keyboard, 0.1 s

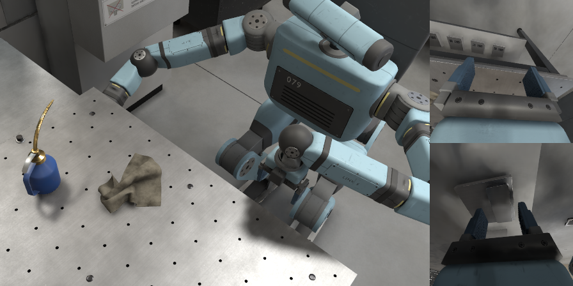R -349 1388 958, 0 100 0, 62 0 78, 60. L 258 926 667, 0 100 0, 78 0 -63, 94. Camera 1864, 8 76 65, 100 -10 0

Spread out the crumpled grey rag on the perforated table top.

R> r1
